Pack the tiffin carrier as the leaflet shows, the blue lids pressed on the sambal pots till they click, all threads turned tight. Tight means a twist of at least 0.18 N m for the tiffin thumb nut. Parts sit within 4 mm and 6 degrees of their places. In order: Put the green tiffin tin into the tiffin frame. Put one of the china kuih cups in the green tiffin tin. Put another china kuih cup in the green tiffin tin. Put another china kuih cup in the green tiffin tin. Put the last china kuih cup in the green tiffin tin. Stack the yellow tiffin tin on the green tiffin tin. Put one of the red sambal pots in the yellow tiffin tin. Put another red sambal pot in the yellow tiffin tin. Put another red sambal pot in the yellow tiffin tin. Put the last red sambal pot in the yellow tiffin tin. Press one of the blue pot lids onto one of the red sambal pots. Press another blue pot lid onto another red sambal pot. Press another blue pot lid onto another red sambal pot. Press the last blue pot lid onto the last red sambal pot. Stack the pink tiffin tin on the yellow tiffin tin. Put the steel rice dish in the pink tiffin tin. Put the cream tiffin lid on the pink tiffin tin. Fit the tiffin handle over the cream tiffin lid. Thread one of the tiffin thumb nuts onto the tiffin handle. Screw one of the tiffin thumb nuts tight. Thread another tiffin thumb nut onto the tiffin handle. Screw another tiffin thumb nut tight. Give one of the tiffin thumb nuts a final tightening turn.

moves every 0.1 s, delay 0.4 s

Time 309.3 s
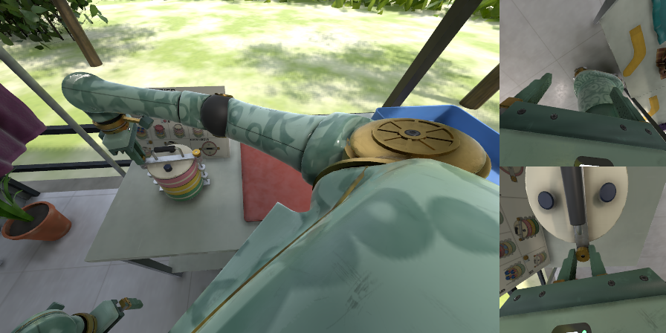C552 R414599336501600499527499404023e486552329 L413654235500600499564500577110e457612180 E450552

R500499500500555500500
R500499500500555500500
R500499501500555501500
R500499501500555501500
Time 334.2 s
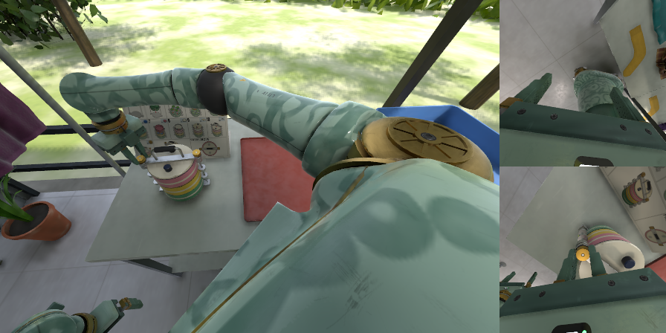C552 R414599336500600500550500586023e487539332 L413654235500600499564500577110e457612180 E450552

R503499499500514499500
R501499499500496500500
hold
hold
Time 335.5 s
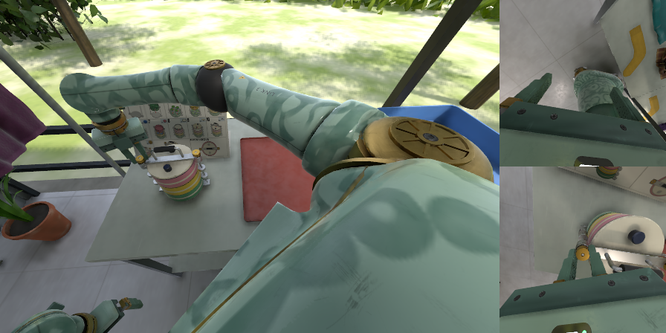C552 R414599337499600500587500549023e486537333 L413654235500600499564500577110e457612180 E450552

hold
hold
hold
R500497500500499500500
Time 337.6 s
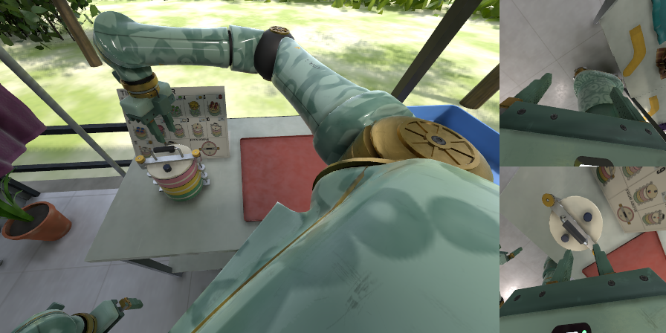C552 R444577341499600500532500595038e516529350 L413654235500600499564500577110e457612180 E450552

R507521501500488500500
R504513501500493500500
R502504500
hold
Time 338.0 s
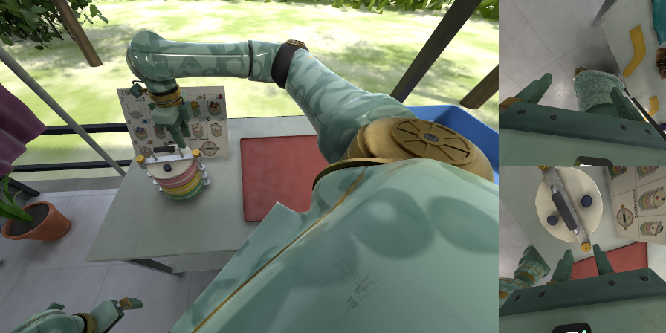C552 R453585342500600500504500600038e524536353 L413654235500600499564500577110e457612180 E450552

hold
R505504500
R508509501
R506513501
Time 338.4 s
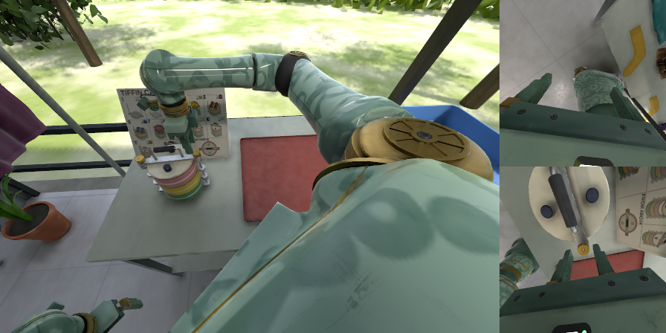C552 R455591343500600500492500600038e527540353 L413654235500600499564500577110e457612180 E450552

R503513500
R501512500
R500511500500497500500
R500507500500479500500
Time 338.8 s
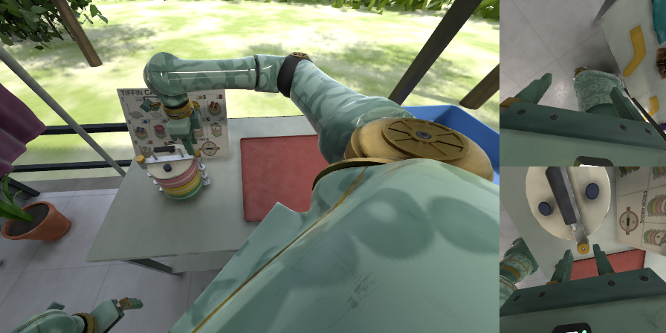C552 R457593343500600500493500600038e528541353 L413654235500600499564500577110e457612180 E450552

R500502500500459500500
R500500500500449500500
R500499500500447500500
R500499499500446500500
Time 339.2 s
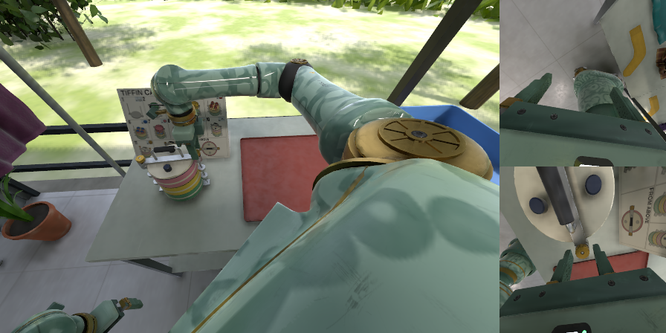C552 R457598343501600500491500600038e529544353 L413654235500600499564500577110e457612180 E450552

R501500499501447500500
R500500500501447500500
R500499500500447500500
R500499499500447500500e499513497
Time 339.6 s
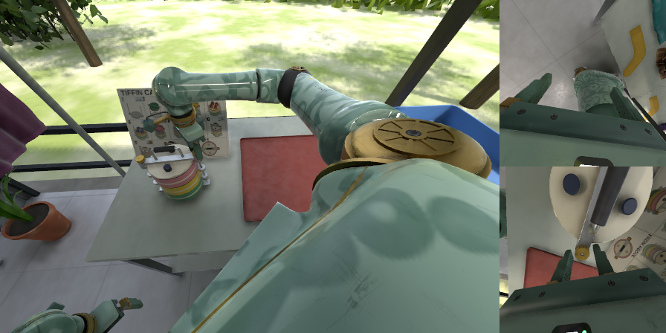C552 R457599343500600499430501571038e529548352 L413654235500600499564500577110e457612180 E450552

R501500500501447500500
R501500500501447500500
R500499500500447500500
R500500499500446500500
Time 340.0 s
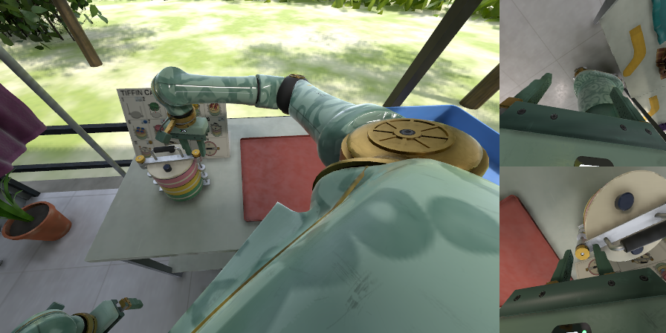C552 R457599343500600499400500500038e529552352 L413654235500600499564500577110e457612180 E450552

R500500499501447500500e497514494
R500500500501448500500
R500500500500450500500
R501500500500468500500
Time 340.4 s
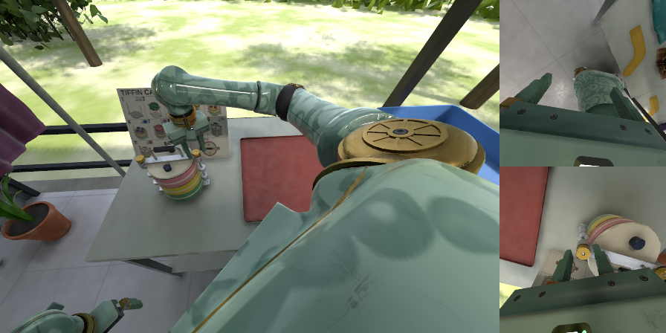C552 R457599343500600499429499429038e528557350 L413653235500600499564500577110e457612180 E450552

hold
hold
R500499499500500500475
hold
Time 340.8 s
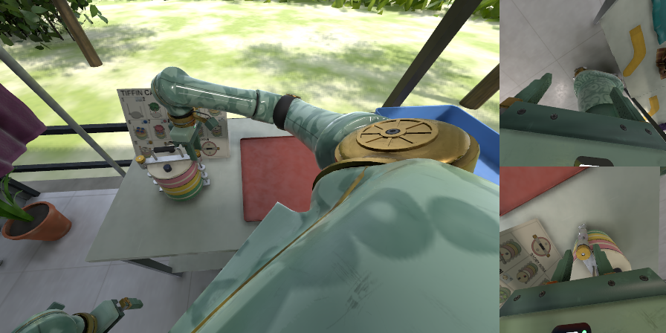C552 R457599343500600499499499400038e527563348 L413654235500600499564500577110e457612180 E450552

hold
hold
hold
hold
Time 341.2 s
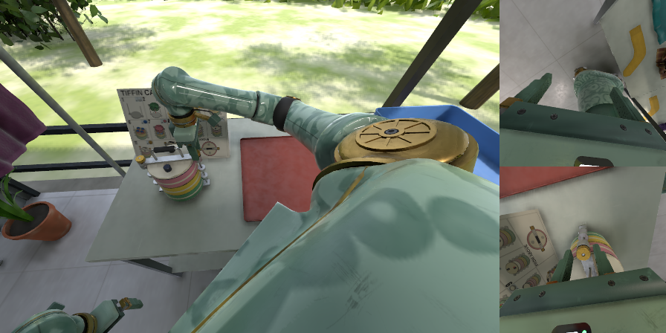C552 R457599343500600499509499400037e527563348 L413654235500600499564500577110e457612180 E450552

R500500500500521500500
R500500500500541500500
R500500500500548500500e501491504
R500500500500549500500
R500500500500549500500
R500500500500549500500
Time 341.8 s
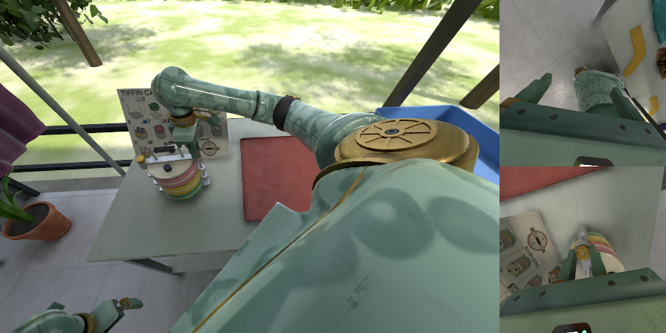C552 R457599343500600499497499400024e527562348 L413654235500600499564500577110e457612180 E450552

R500500501499549500500
R500500501499550500500
R500500501500550500500
R500500501500550500500
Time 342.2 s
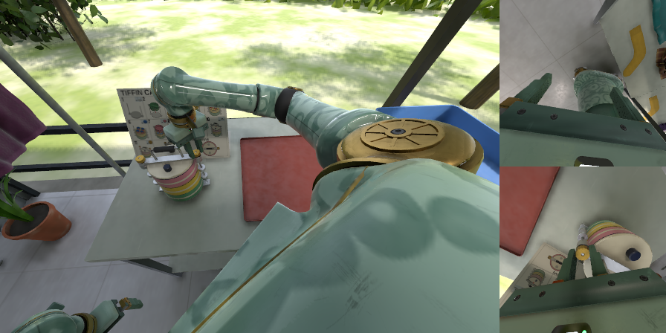C552 R457599343500600500432500427024e528557350 L413654235500600499564500577110e457612180 E450552

R500500501500549501500
R500500501500549501500e501495501
R500500501500550500500
R500500500500549500500
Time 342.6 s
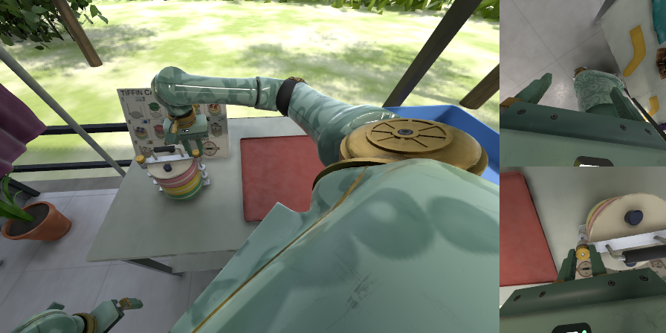C552 R457599343501600499400500491024e528552352 L413654235500600499564500577110e457612180 E450552

R501500500500549500500
R501500500500547500500
R501500500500535500500
R501500500500521500500
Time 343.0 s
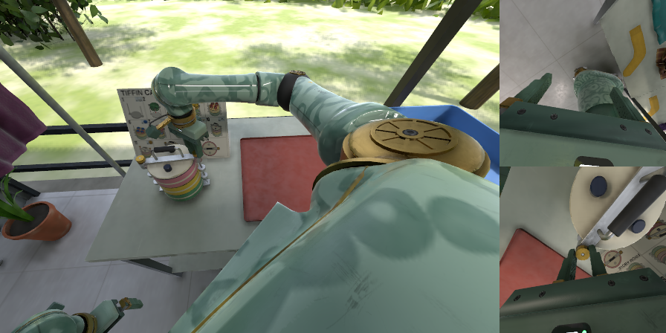C552 R457599343500600499420501560024e529549352 L413654235500600499564500577110e457612180 E450552

R501500500500514500500
R500500500500500500500
hold
hold
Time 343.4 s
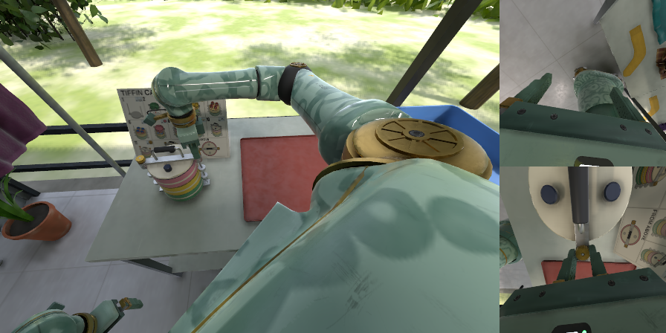C552 R457599343500600499471501596024e529545353 L413654235500600499564500577110e457612180 E450552

hold
hold
R501500500500501500500
R501500500500507500500
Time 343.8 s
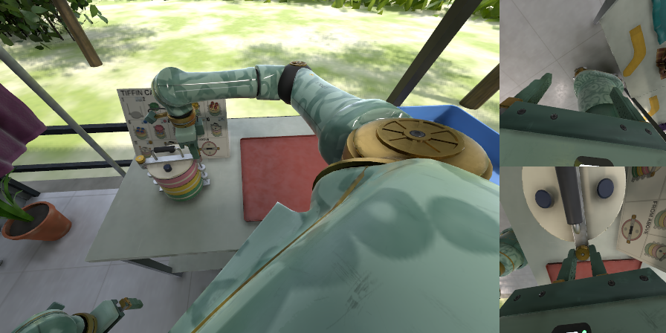C552 R457599343500600499477501597024e529545353 L413654235500600499564500577110e457612180 E450552

R501500500500514500500
R500500500500512500500
hold
hold
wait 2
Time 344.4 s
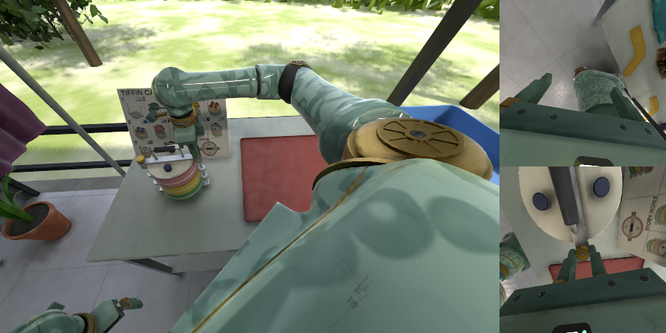C552 R457599343501600499485501599024e529544353 L413654235500600499564500577110e457612180 E450552

R501500500500514500500
R501500500500528500500
R501500500500533500500
R500500500500533500500
R500499500500534500500
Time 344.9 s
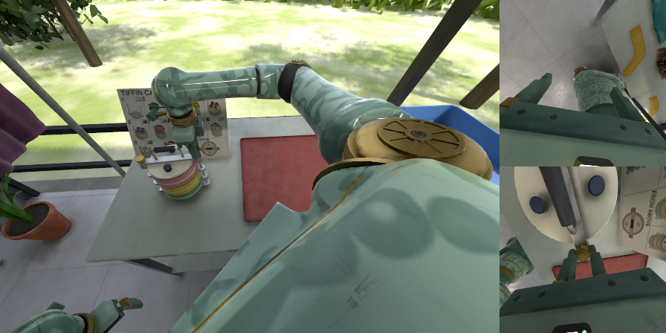C552 R457599343501600499491501600024e529544353 L413654235500600499564500577110e457612180 E450552

R500499500500532501500
R500499500500520501500
hold
hold
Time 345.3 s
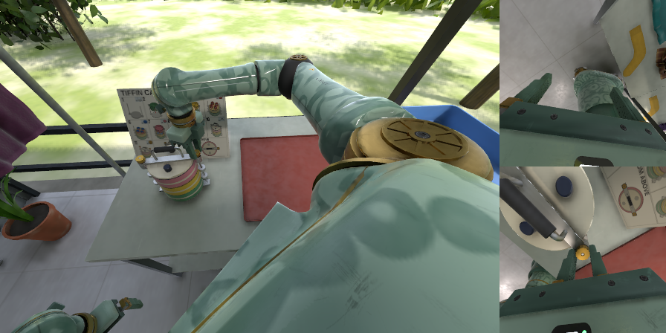C552 R457599343501600499537500593025e529542353 L413654235500600499564500577110e457612180 E450552

R500499499500510500500
R500499499500519500500
R501499499500523500500
R501499499500521500500
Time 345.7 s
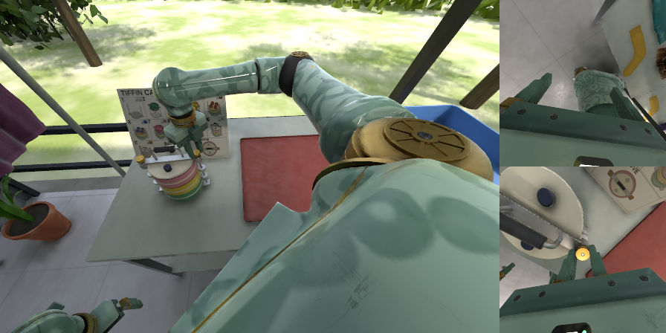C552 R457599343500600499558500582024e529540353 L413654235500600499564500577110e457612180 E450552

R500499499500514500500
hold
hold
hold
